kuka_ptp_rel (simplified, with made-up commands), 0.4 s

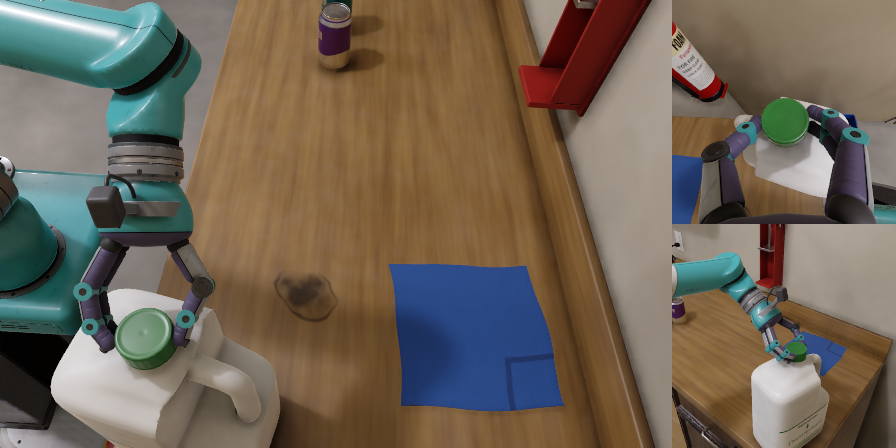R joints 10 11 83 -82 90 147, 421 -246 1191, 7 -82 -57, -100 -9 0, 42, tips 0 -27 122, 10 29 123, -10 29 123. Torso joints 507. Camera 568 -409 1596, 1 58 -82, 100 5 4

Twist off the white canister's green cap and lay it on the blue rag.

PTP_REL {A1 8.05, A2 -13.42, A3 15.82, A4 19.82, A5 -33.48, A6 -10.19}
GRIP(27.0)
